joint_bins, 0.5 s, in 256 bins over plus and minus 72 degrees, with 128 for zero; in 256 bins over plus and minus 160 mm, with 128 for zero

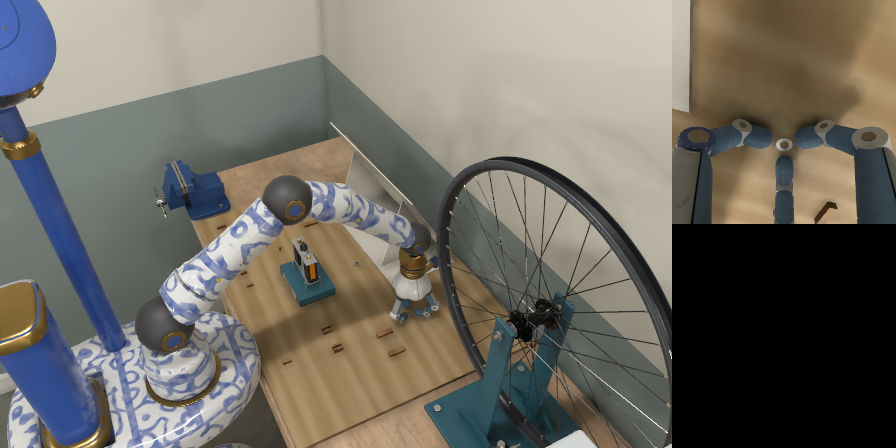R joints -6 51 -13 80 13 50 90, 610 -18 11, 0 0 -100, -18 -98 0, 26, tips 0 -21 132, 18 10 132, -18 11 132. Torso joints 582. Base. Camera 87 -810 1140, 29 69 -66, 90 -43 -4

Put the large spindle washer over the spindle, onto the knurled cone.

128 128 128 128 128 128 128 28 128 132 128 124 126 128 131 126 128 128 128 128 128
